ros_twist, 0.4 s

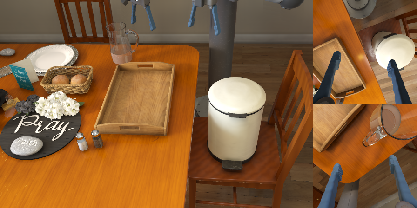R 472 -136 963, 0 0 -100, 17 -99 0, 124. L 421 253 1061, 0 0 -100, -17 98 0, 124. Camera 1326 1117 1743, -43 -61 -66, -77 63 -9

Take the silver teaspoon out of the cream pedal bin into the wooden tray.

right_twist: {linear: {x: 0.000, y: 0.000, z: 0.000}, angular: {x: 0.00, y: 0.00, z: 0.00}}
right_gripper: {position: 0.124}
left_twist: {linear: {x: 0.012, y: 0.037, z: -0.023}, angular: {x: 0.00, y: 0.02, z: 0.04}}
left_gripper: {position: 0.092}
